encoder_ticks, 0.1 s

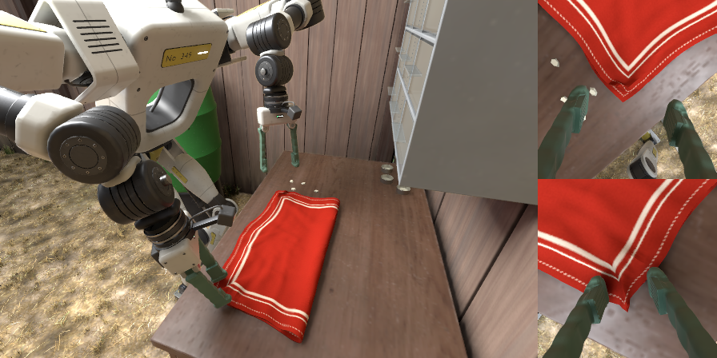R joints -33 113 43 107 -46 5 84, 560 -449 27, 24 23 -94, 68 -73 0, 42. L joints 137 -6 -103 92 -70 8 -37, 515 -84 107, 10 -10 -99, -71 -71 0, 80. Torso joints 382. Camera 812 -693 463, -41 75 -51, 89 46 -3
1671,3333,2542,3263,1529,2100,3009,42,3602,1984,879,3090,1250,2134,1632,80,382

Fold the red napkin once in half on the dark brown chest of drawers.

1716,3379,2544,3261,1449,2129,3053,65,3601,1986,879,3091,1251,2134,1631,80,382
